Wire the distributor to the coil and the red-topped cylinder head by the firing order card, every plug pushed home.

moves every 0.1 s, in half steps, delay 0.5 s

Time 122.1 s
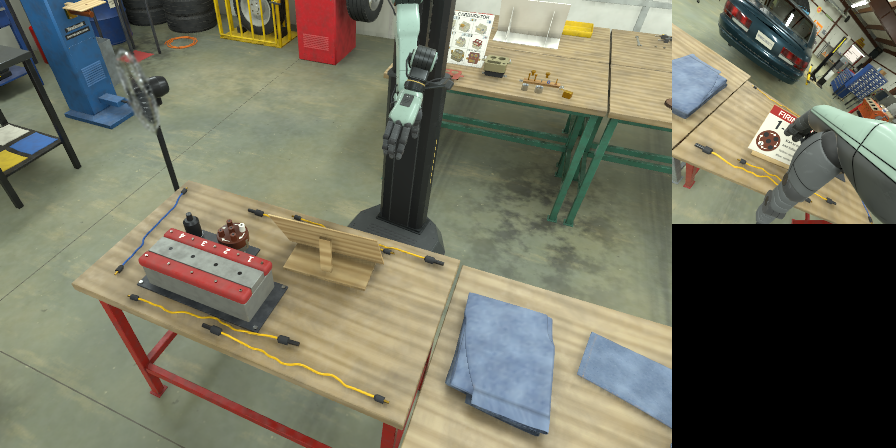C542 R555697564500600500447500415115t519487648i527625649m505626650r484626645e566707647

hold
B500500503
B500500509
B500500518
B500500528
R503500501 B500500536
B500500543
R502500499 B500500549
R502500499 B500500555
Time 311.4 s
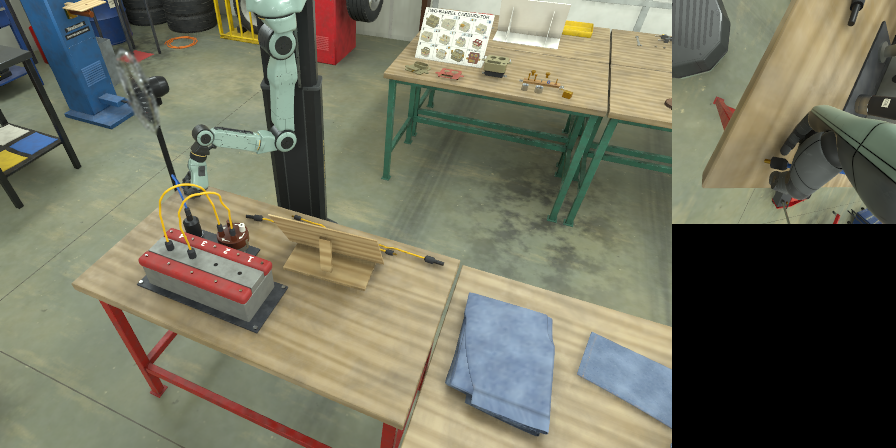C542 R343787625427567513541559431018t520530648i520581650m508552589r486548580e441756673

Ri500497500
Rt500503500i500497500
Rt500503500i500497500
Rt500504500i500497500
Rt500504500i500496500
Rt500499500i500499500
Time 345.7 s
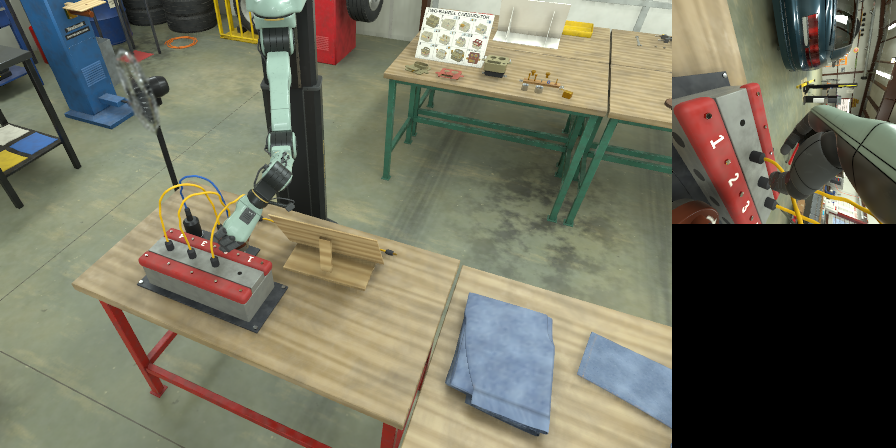C542 R415735499434572524476511404019t520529648i520582650m508553586r486548579e451717595

R516458583509472504500
R513472587508468506500
R508498593508464506500
R502522596508460508500
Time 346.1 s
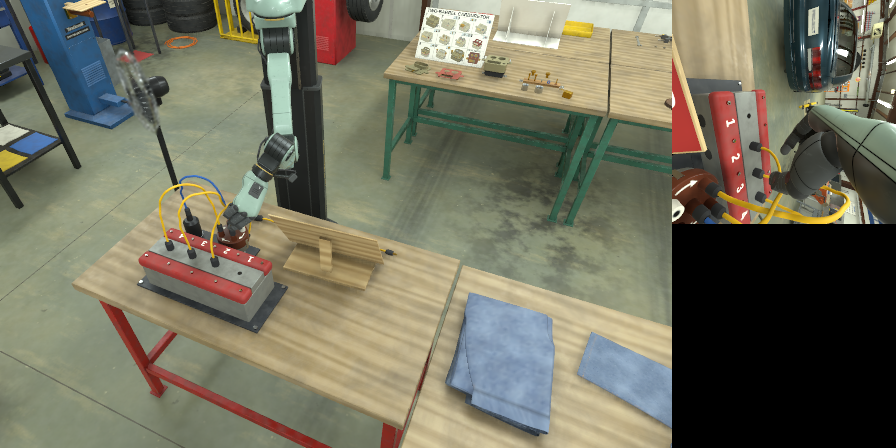C542 R420724511431572513496514401019t520529648i520582650m508553588r486548579e452726603

R497550593511456510500
R492574588514452509500
R489586577516454506500
R489590566514458505500
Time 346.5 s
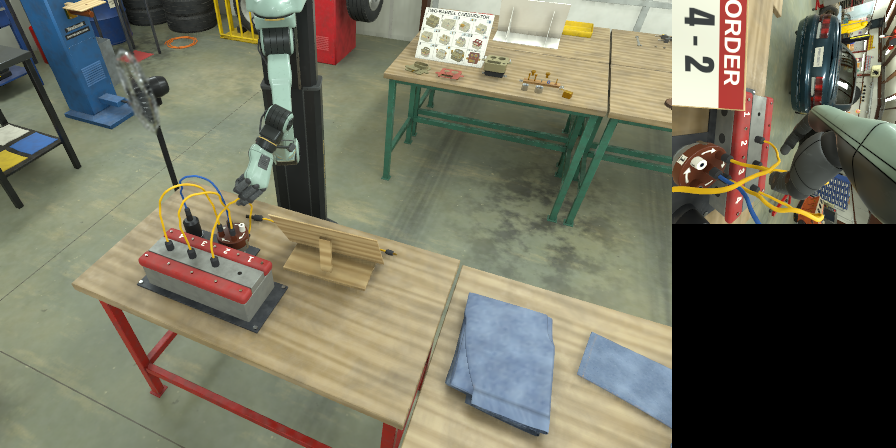C542 R424715528428570498519518404019t520529648i520582650m508553589r486548579e451733611

R490596560512456505500
R489598556509454504500
R486598553507452504500
R486600544505450505500
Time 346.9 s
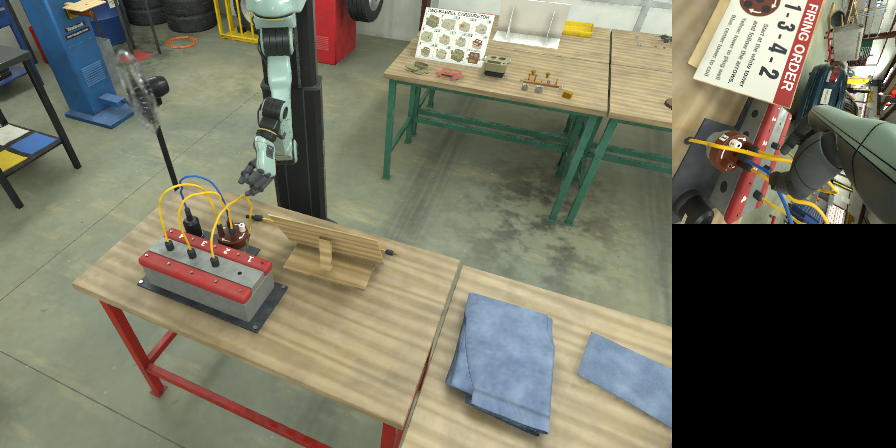C542 R424724548428565477550526418019t520529648i520582650m508553589r486548579e447746632

R486598536505448505500t500501500
R487592524503448503500
R486582511499452504500
R488564503497458503500
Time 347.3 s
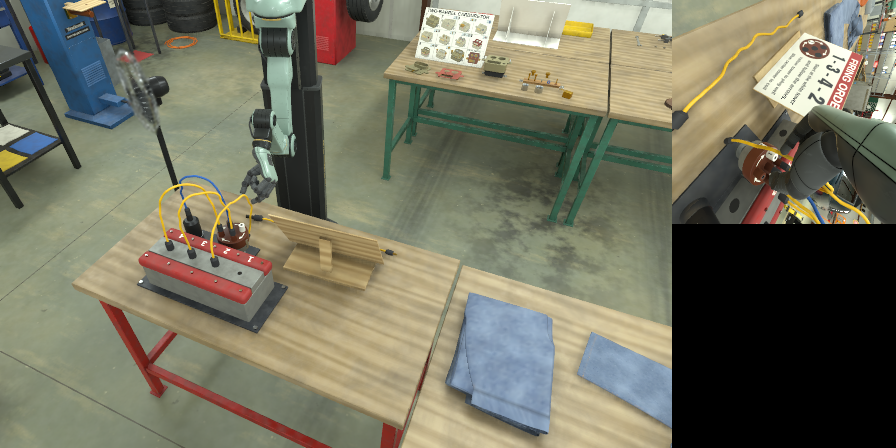C542 R423745561436565458574535442019t520529648i520582650m508553589r486548579e444754659

R491548498497466503500
R494532493497476503500
R496520493496484501500
R499510496498492500500
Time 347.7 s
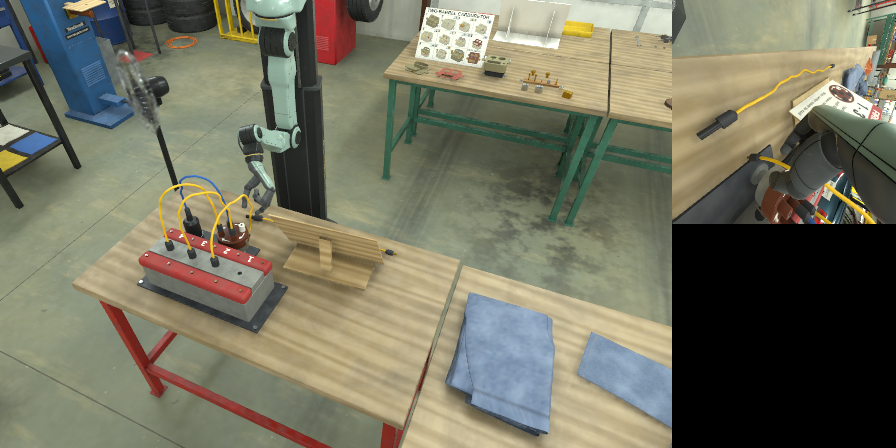C542 R421766568455564438589539476018t520530648i520582650m508553589r486548579e447756677

R500502500
hold
hold
R496512482502500501500
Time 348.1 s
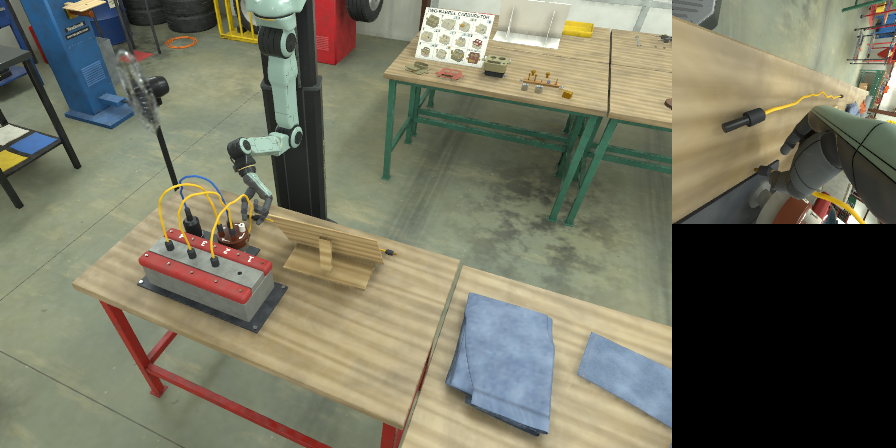C542 R419778567472561426591541499018t520530648i520582650m508553589r486548579e447756677

R490524467
R487526464
R489522470500500502500
R493518477
R496514482
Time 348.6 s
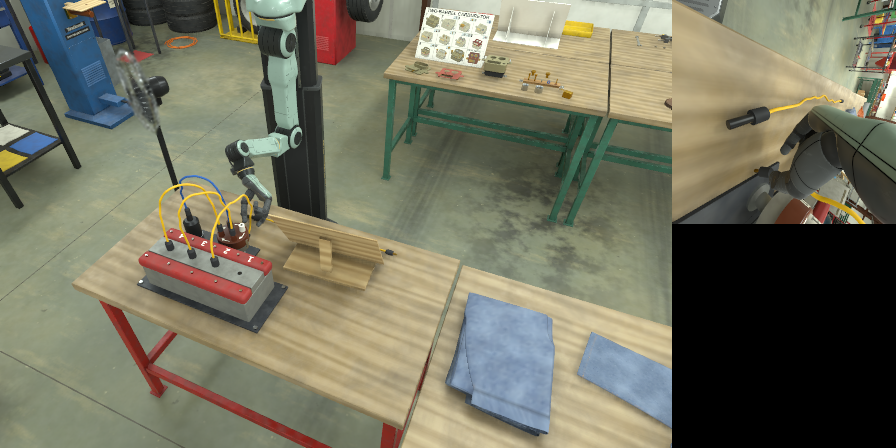C542 R419779567474560425591541502018t520530648i520582650m508553589r486548579e447756677

R497510486
R498508490
hold
R500500498
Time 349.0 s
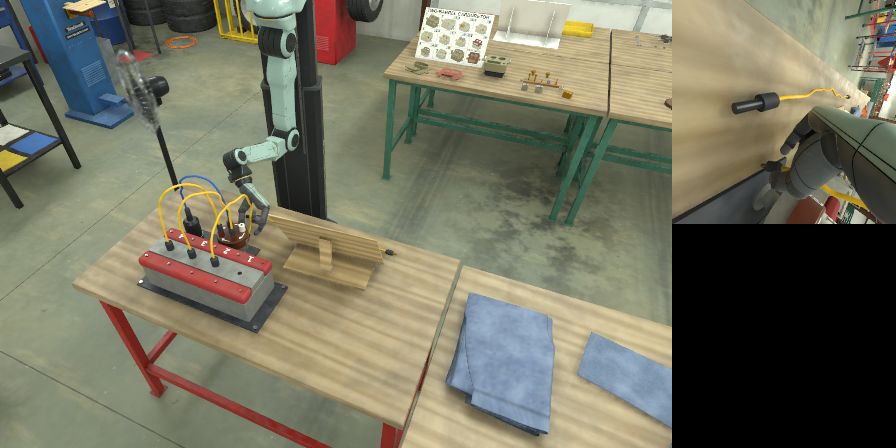C542 R417784559474561425591542503018t520530648i520582650m508553589r486548579e444756671

hold
hold
Rt500501500
Rt500504500i500496500
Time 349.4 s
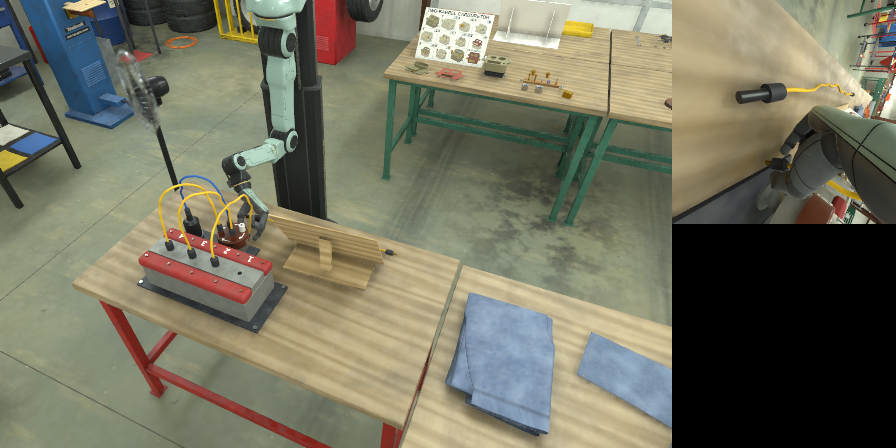C542 R416787556474561425591542503018t520530648i520582650m508553589r486548579e443756669

hold
Rt499504500
Rt499503500i500496500
Rt499503500
Rt500503500i500496500
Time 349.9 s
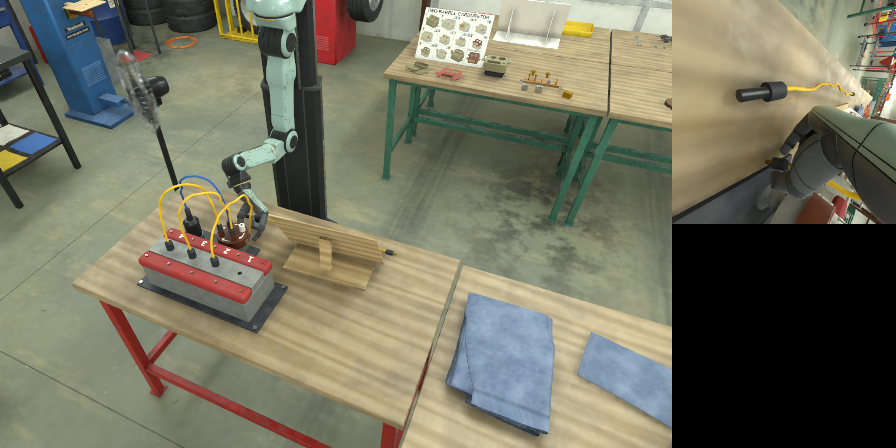C542 R416787556474561425591542502018t520530648i520582650m508553589r486548579e443755669

Rt500504500i500496500
Rt500504500i500496500
Rt500504500i500496500
Rt501506498i501494498
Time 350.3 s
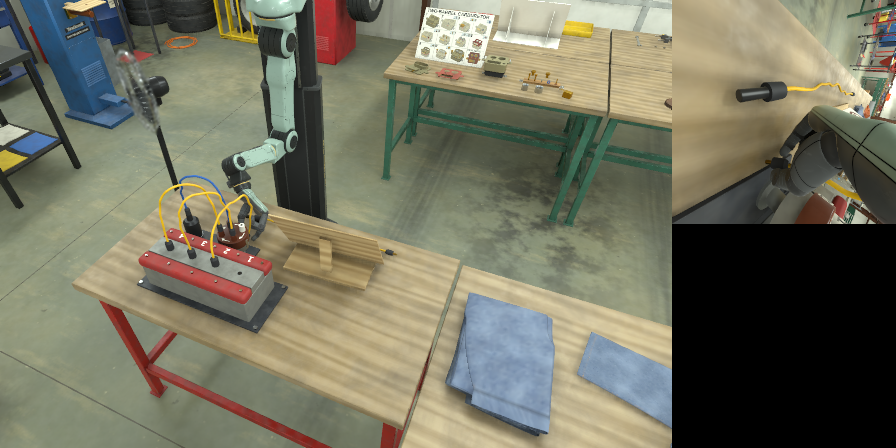C542 R416787556474561425591542502011t519535648i521578650m508553589r486548579e443755669

Rt502519494i503481493m500500497r500500497
Rt504531487i506470486m500500496
Rt504534485i506467484r500500496
Rm500500496r500500497
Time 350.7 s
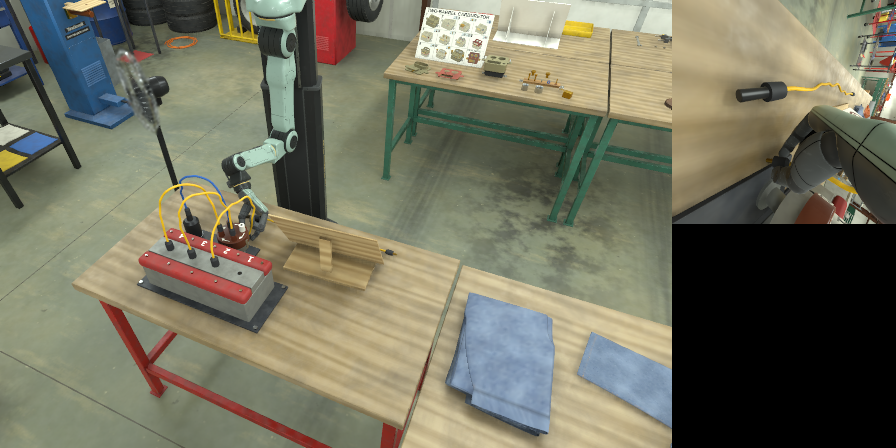C542 R416787556474561425591542502006t519538649i521574650m508553589r486548579e443755669

Rt505533486m500500496r500500497
Ri505467484m500500496r500500497
Rm500500496r500501497
hold
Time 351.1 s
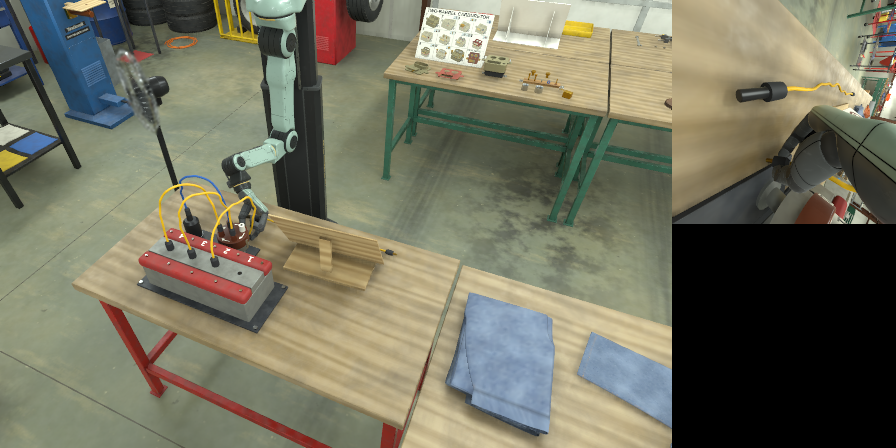C542 R416787556474561425591542502003t519540648i521572649m508553587r486549577e443755669

Rm500500497r500501497
Rt507533486m500500497r500501497
hold
Rm500501498r500501498
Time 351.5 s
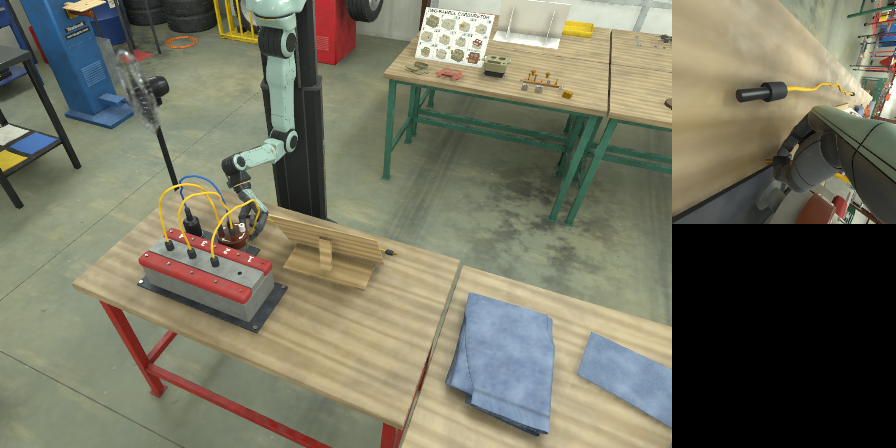C542 R416787556474561425591542502002t518542648i523572650m508553582r486549573e443755669

hold
R500496502
R499484506500502498500
R500466510501506496500
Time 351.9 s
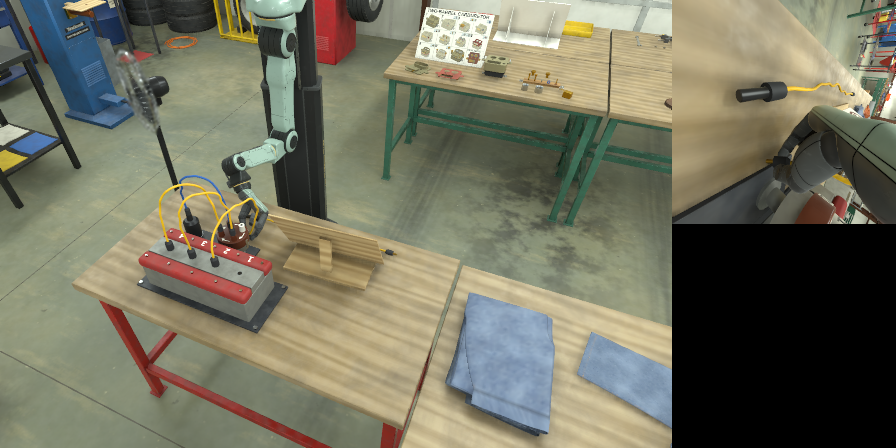C542 R416787556474561425591542502002t518541648i522572650m508553578r486550570e443755669

R502446516500508492500
R502426516498510490500
R501404514497512486500
R501390506498512482500
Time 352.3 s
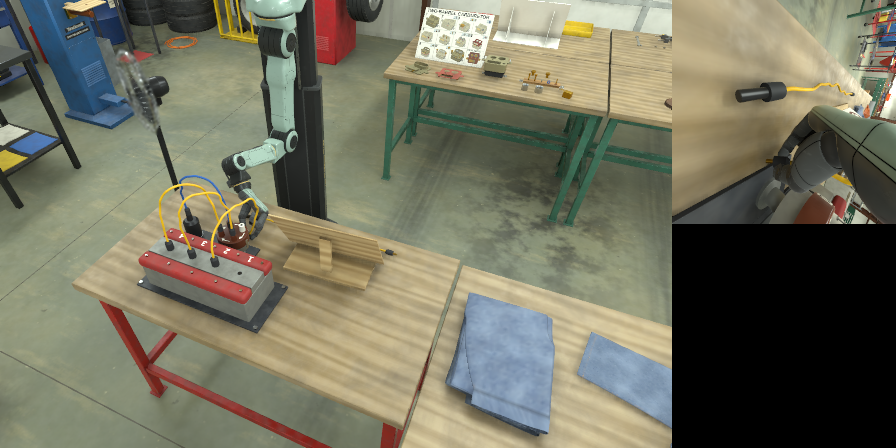C542 R416786556474561425591542502002t518541648i522572650m508554576r486551568e443755669

R502384491500510482500
R501382479499510480500
R498382467500512475500t508533486i506467485r500501500
R486408458504514472500
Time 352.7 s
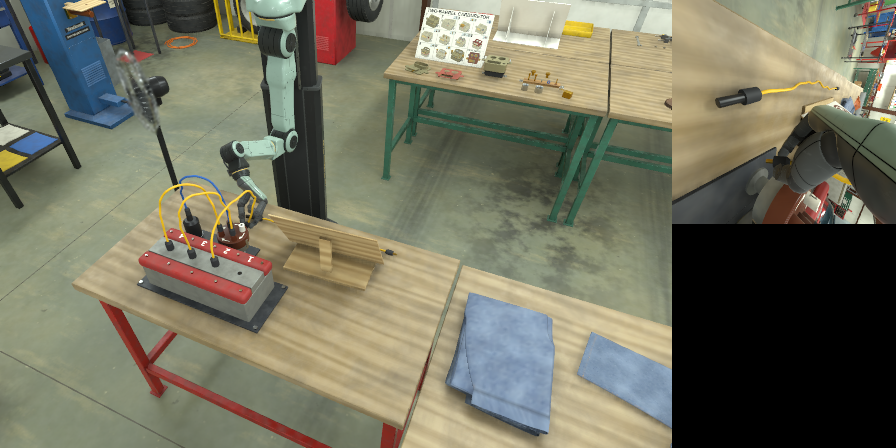C542 R416772560473562427593536496002t518541648i522572650m508554576r486551568e443756669

R462458452509516469500
R450504452510518473500
R456536461506516484500
R471546474504512493500
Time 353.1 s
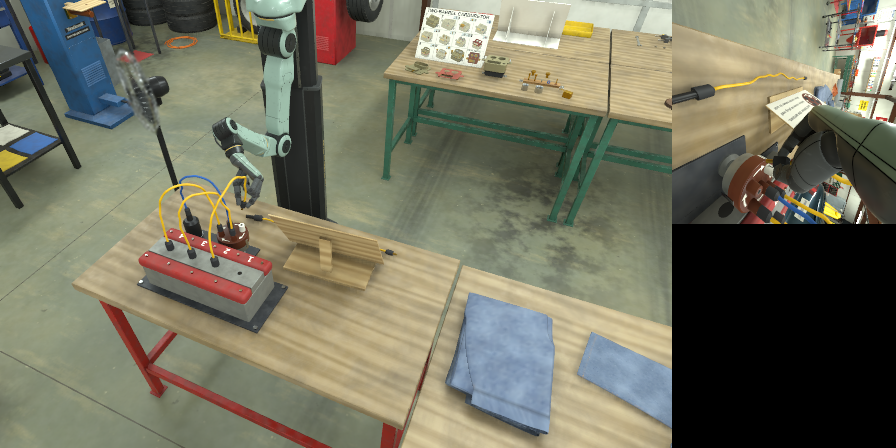C542 R417747558476565428597521487002t518541648i522572650m508554576r486551568e436754659

R482538486503510495500
R490524492501508498500
hold
R500502500
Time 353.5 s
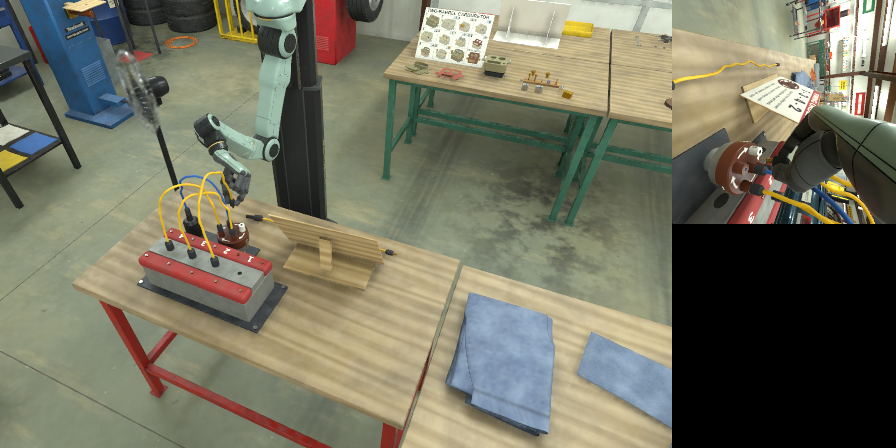C542 R409741548482574435597503475003t520541648i521572650m508554576r486552568e426749644

hold
hold
hold
hold
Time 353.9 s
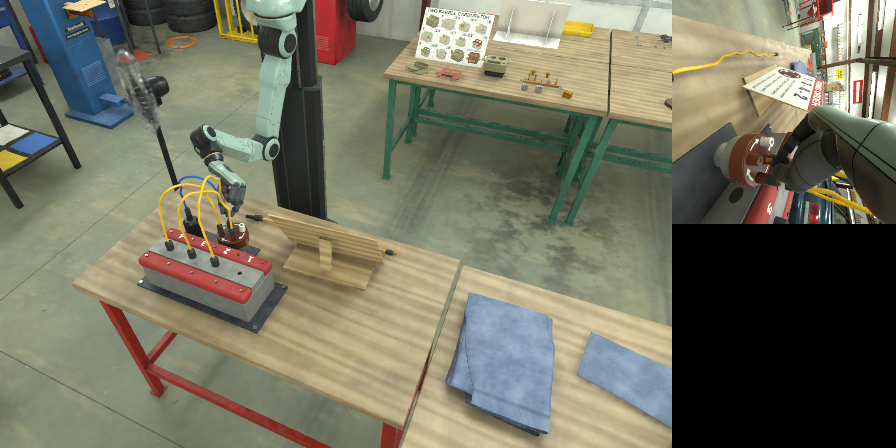C542 R405748545480576439595500469003t520541648i521572650m508554576r486552568e425749645

hold
R500500500
R500504500496500501500
R499512502485500499500
R497514505483500498500
hold
R500502502498500500500
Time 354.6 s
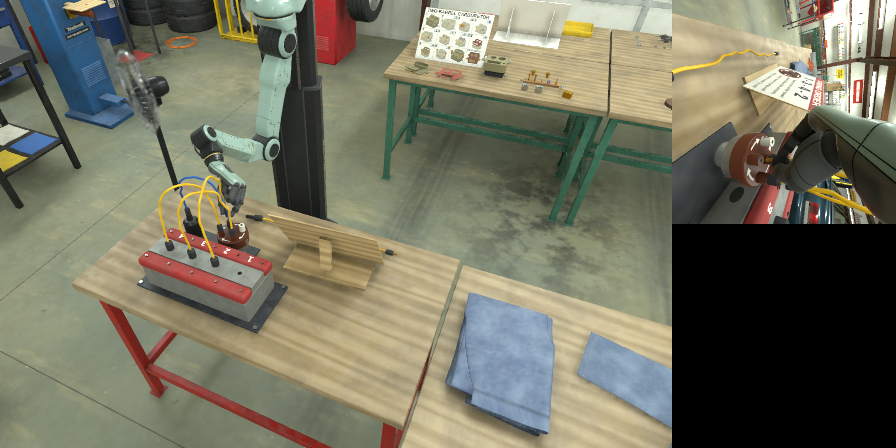C542 R405748545480576438595500469003t520541648i521572650m508554576r486552568e426749645

hold
R500500498
hold
hold
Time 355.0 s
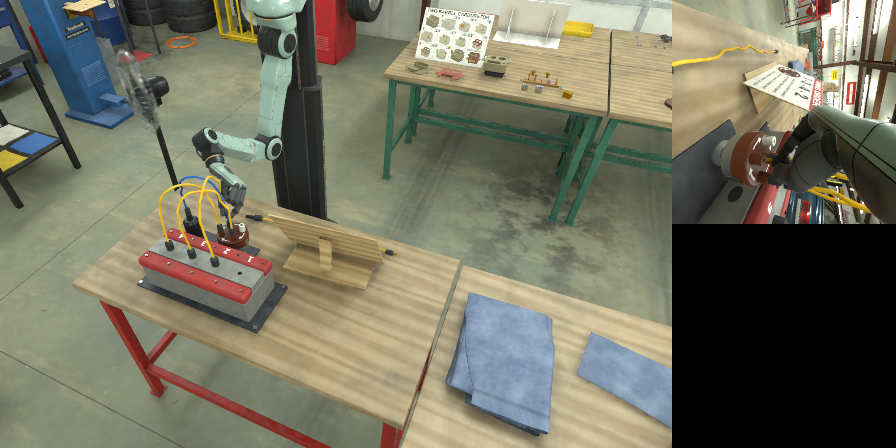C542 R405750545480571433595497469003t520541648i521572650m508554576r486552568e428751650

hold
hold
hold
R500502500
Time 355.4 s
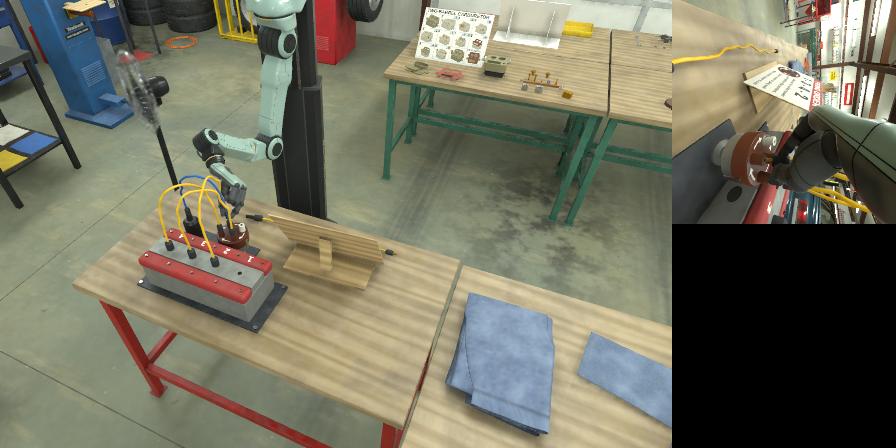C542 R405750545480571432595497469003t520541648i521572650m508554576r486552568e428751650

R500504502
R500506502
R500506500
R500506500
R500508500
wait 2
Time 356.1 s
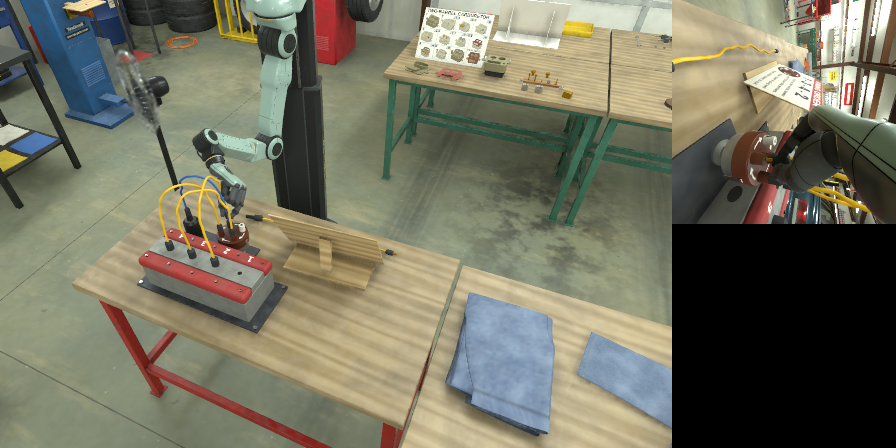C542 R405750545480571432595497469003t520541648i521572650m508554576r486552568e428751650

hold
R498506500498500499500
R498508500497500497500
R498512500499500494500
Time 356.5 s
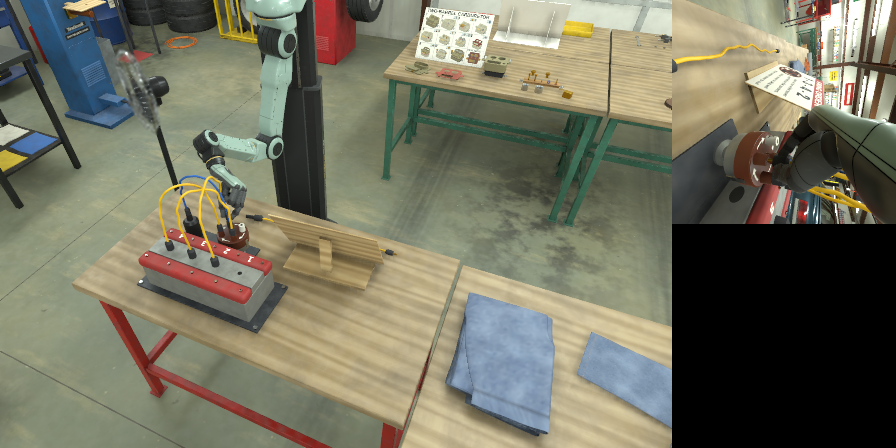C542 R405752545480570432595497469003t519541648i521572650m508554576r486552568e429751651

R498516500499500494500
R498516500499500494500
R498516500498500492500
R498520500498500492500
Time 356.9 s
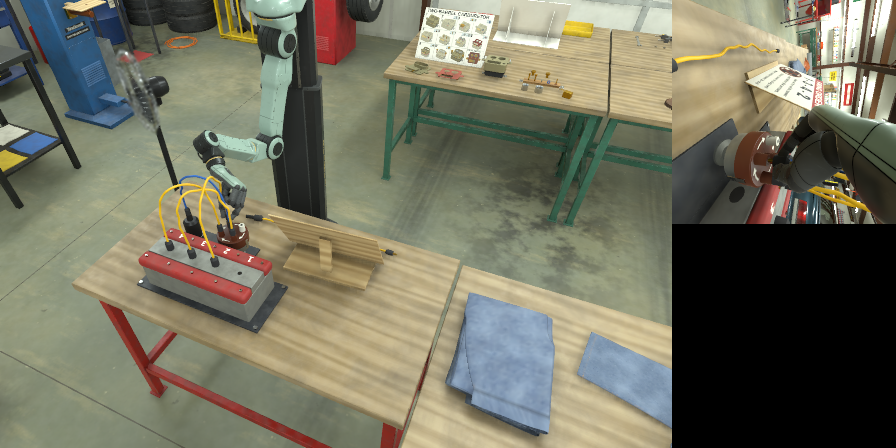C542 R405752545480570431595497470003t519541648i521572650m508554576r486552568e429752652

R498522499500500492500
R498526499
R500524498t507534486i507465484
R500522498
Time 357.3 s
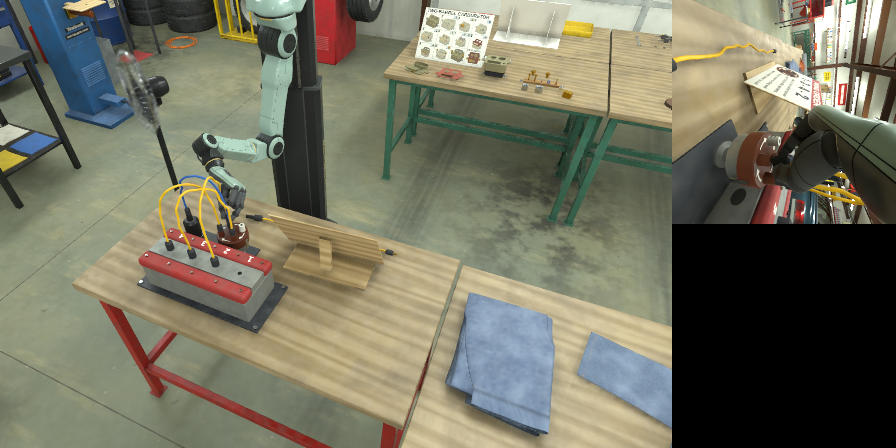C542 R405753546483569430595492470003t519541648i521572650m508554576r486552568e429752653

hold
hold
R501510496505500505500
R501500496506500509500
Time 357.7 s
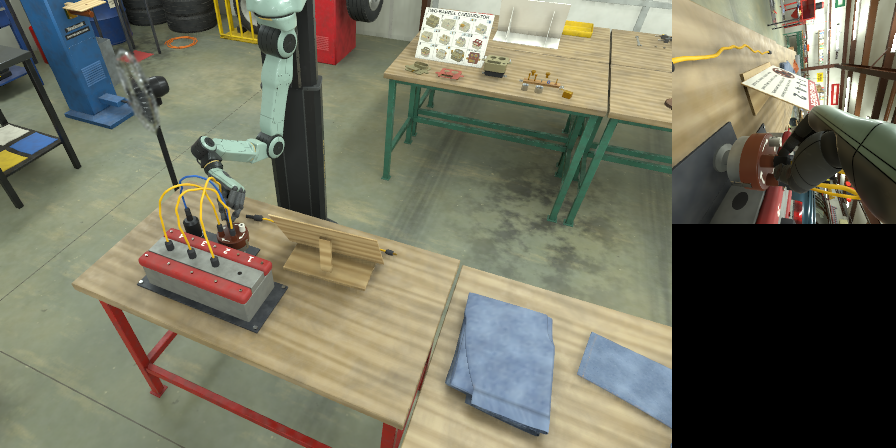C542 R404755546487569428594487470002t517542648i521572650m508554576r486552568e429752654

R501496496505500511500
R501496496504500509500
R501496498501500506500
R500496498
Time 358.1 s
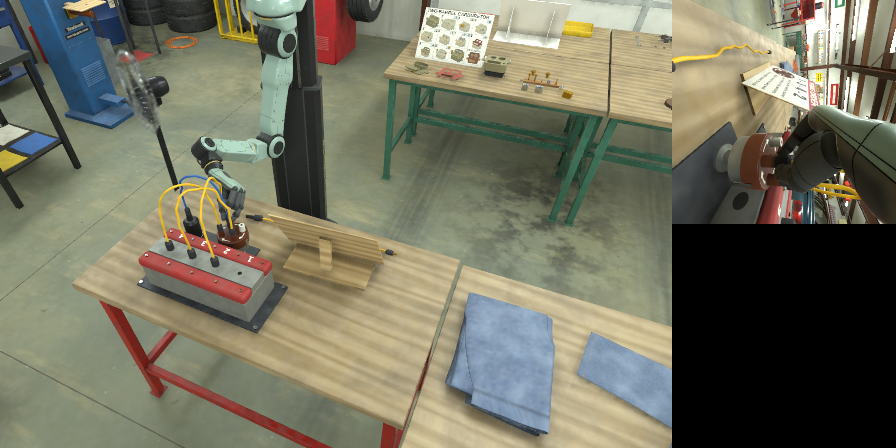C542 R404755546487568428594486470002t516543647i521573650m508554576r486552568e430752654

hold
hold
R500500498t502519494i503482494
R500502498t500501500i500499500
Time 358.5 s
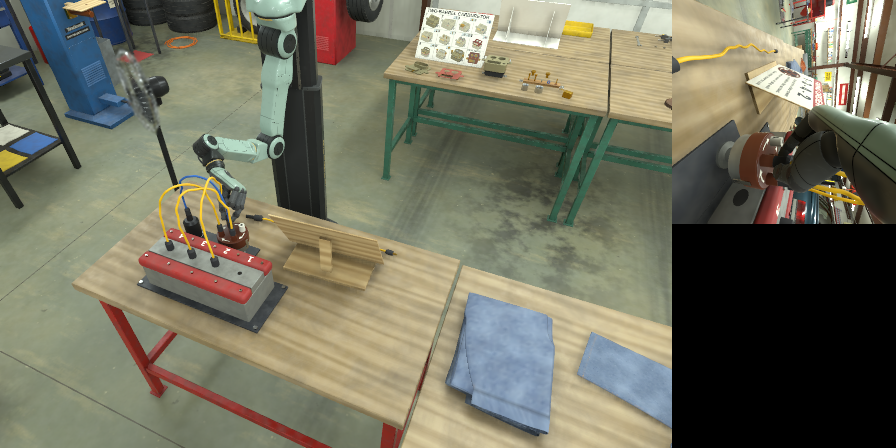C542 R405755546482570431595494470003t518541648i521572650m508554576r486552568e430752653

Rt500499500i500501500
R500500500
R500494502t500500499i500500499
R502486508t501500500i500501500
R504476516t500496500i499504500m500500501r500500501
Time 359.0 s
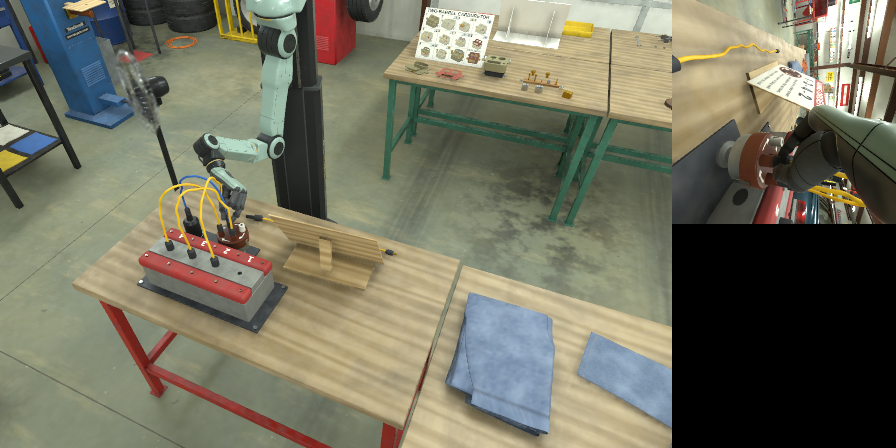C542 R405755546482569430595495470004t518540648i521572650m508554576r486552568e430752653

R505470521502502500500t501491500i499509500m500501504r500498505
R509470520509514494500m500498508r500497508
R510476516517526486500t501495500i500504500m500499505r500497508
R515476513522538478500m500499507r500499506
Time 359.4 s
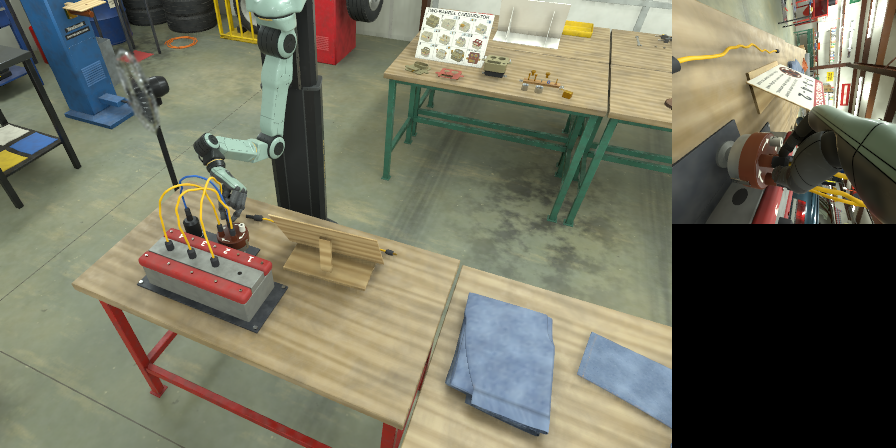C542 R405754546481569430595495470007t518538648i521574650m508554576r486552568e430752653

R520474514523546476500m499500506r500500504
R526476514525550476500m499500506
R530480513523550474500i499500500
R533486511523550474500r500500501
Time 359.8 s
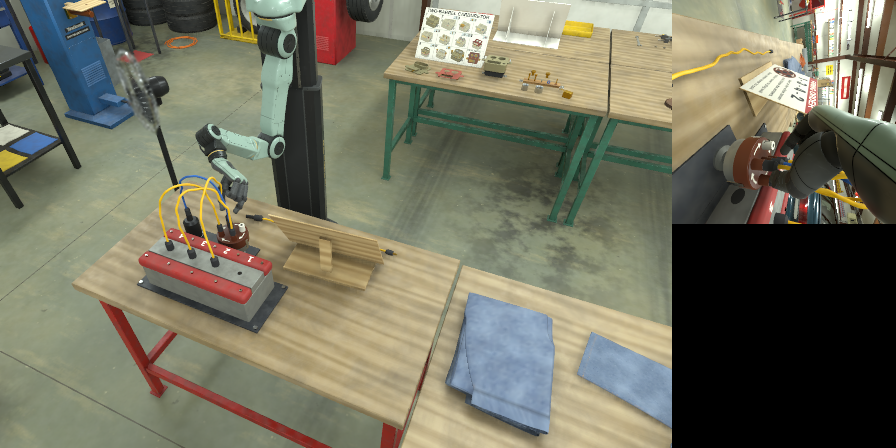C542 R406748550479573435592493462018t519530648i520582650m508553582r486549574e430752654

R537492508523552474500
R543498506521552475500
R547504507518552473500
R549510507518552473500
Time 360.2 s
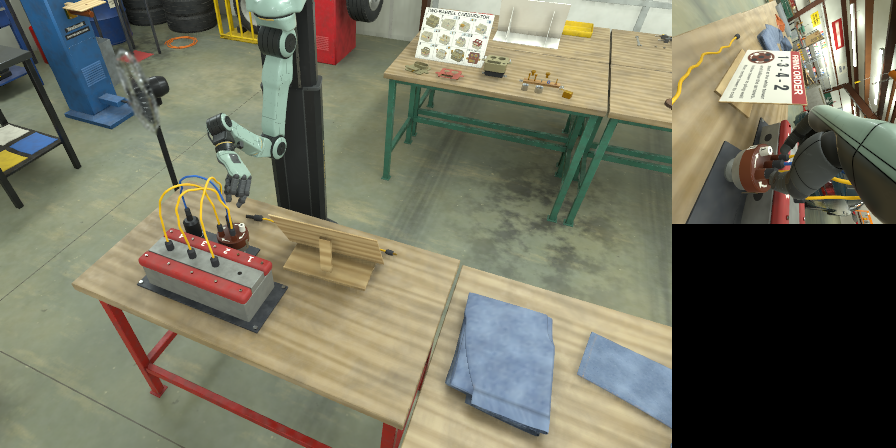C542 R411743554475587458571487431019t519530649i521582650m508552589r486549579e432752652

R549516507519552475500
R550524504519552475500
R552532504517552475500
R550538503515554476500
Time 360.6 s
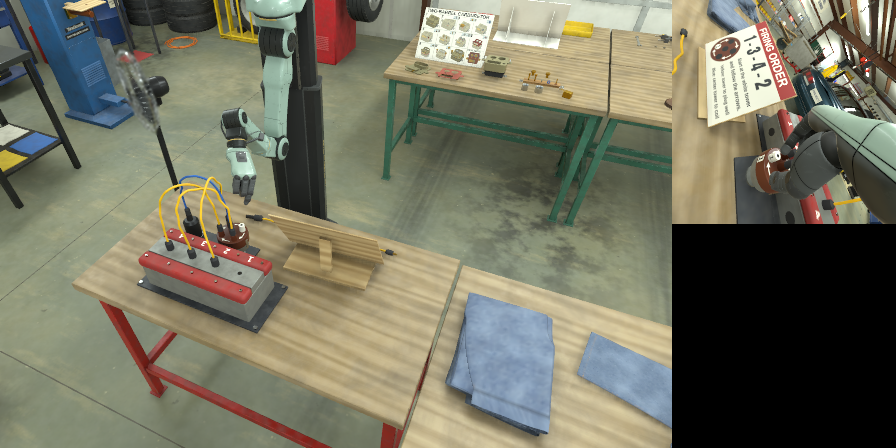C542 R420742557482597483535490407019t519530649i520583650m508552589r486549580e435752649

R548544503515554476500
R544554502515554478500
R537564499513556478500
R527576494513556478500
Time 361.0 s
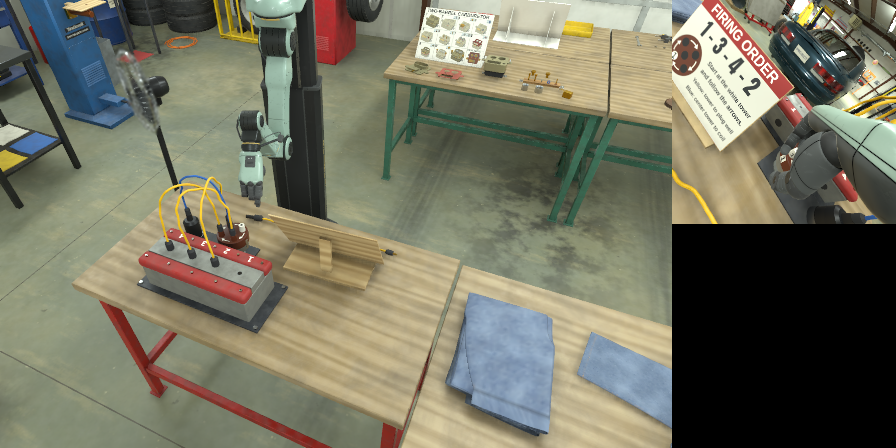C542 R432747559499600501494501400019t519530649i520583650m508552589r486549580e440752647

R519586491513554476500
R507586496504552474500
R504580507496552474500
R527552528483542473500
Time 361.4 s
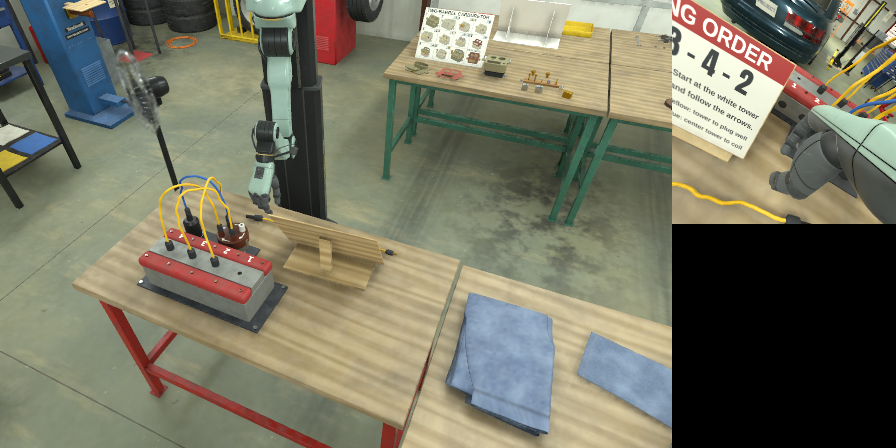C542 R443758560519598509455516412019t519530649i520583650m508552589r486549580e444752649

R558522546473530472500
R591500544469514474500
R612492529470500476500
R621496500473492480500
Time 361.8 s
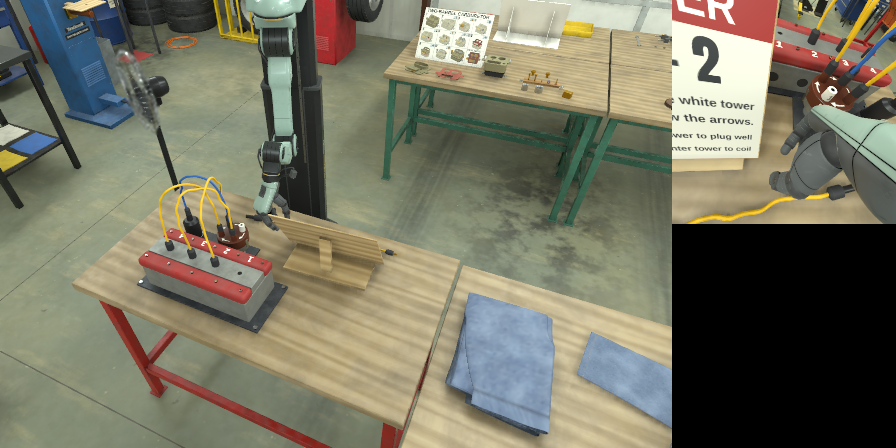C542 R447777559540592503428533438019t519530649i520583650m508553589r486549580e445754655

R622504475473486482500
R620504461474480488500
R619500455477478491500
R620494453479480497500
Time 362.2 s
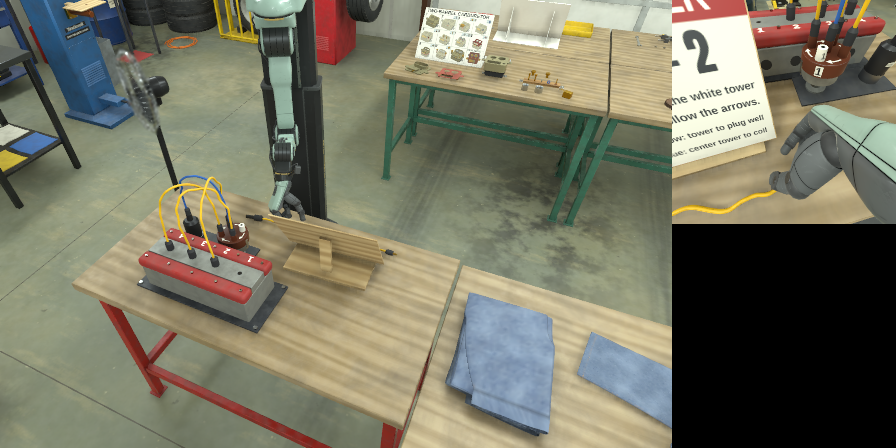C542 R463780566555580478425537445019t519530649i520583650m508553589r486549580e446756676

R620488451478480501500
R620488451477480506500
R620494451478478509500
R606502454480480513500
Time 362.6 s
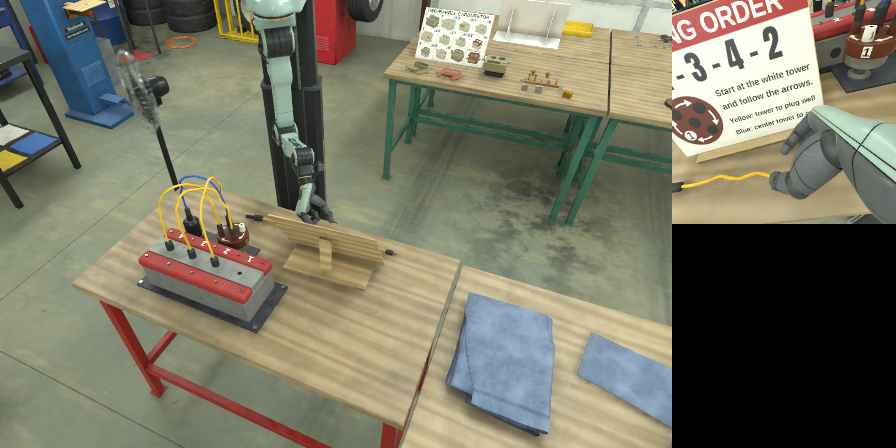C542 R491780560566569471436532431019t519530649i520583650m508553589r486549580e444756681

R584508457483484514500
R558512466485486516500
R535514473489490513500
R514510482494494508500
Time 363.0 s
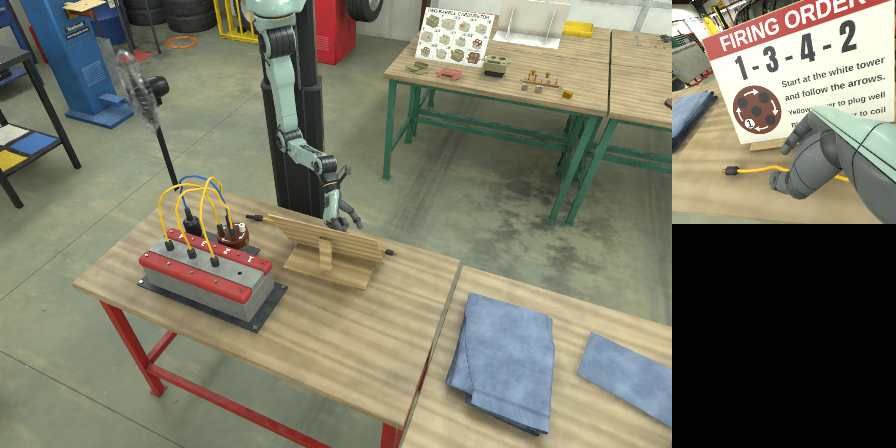C542 R517779549569566470447518417019t519530649i520583650m508553589r486549580e449755669

hold
R500498498
hold
hold
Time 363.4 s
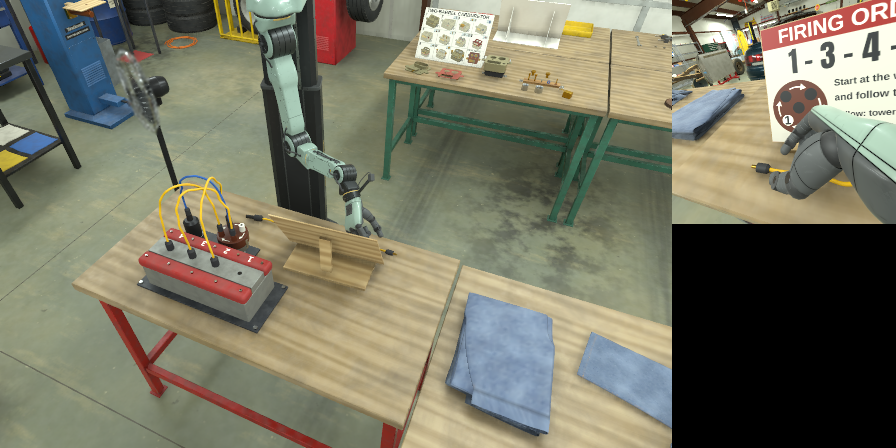C542 R534782541565570471456503410019t519530649i520583650m508553589r486549580e458754658

hold
R514510490
R529520485
R533522484
R528522487
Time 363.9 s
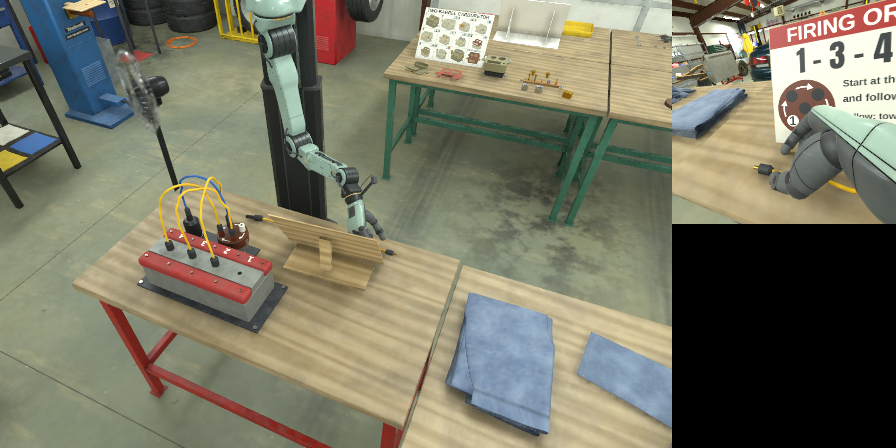C542 R535782540564571470458501409019t519530649i520583650m508553589r486549580e459753656

R520520489
R511518493498500500500
R507512496
R504510499
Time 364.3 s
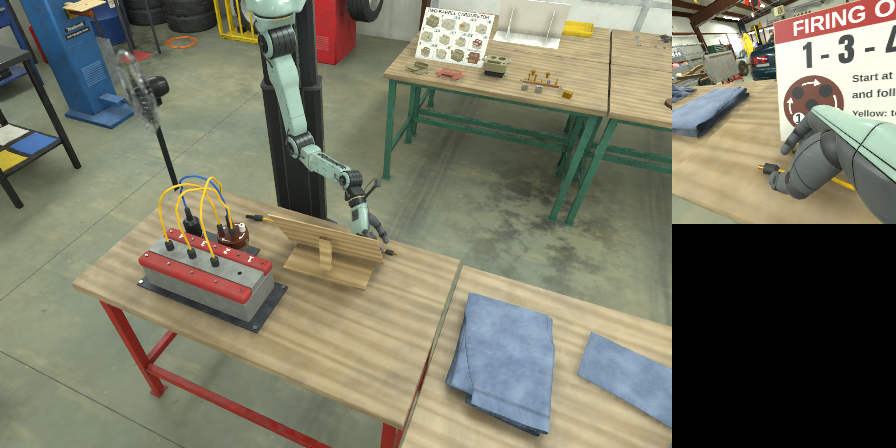C542 R539785537564571471458501409019t519530649i520583650m508553589r486549580e462752653

R502506501
hold
Rt499500500
R500504500
